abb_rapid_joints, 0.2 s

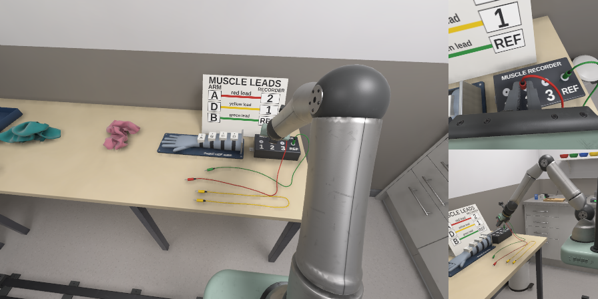R joints 0 32 4 111 63 -11 -53, 671 5 127, 67 -11 -74, -17 -98 -2, 11. Torso joints 506. Base. Head 6 47. Camera 12 159 717, 68 7 -73, 10 -99 0
MoveAbsJ [-0.4,32.5,3.6,110.5,62.9,-11.0,-53.2], vmax, fine, tool0;
g_MoveTo 10.8;
Set_torso [505.7];
Set_base [0.0,0.0,0.0];
Set_head [5.8,47.0];

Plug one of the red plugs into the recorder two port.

MoveAbsJ [1.6,35.3,5.6,109.0,59.6,-12.5,-51.5], vmax, fine, tool0;
g_MoveTo 0.0;
Set_base [0.0,0.2,0.0];
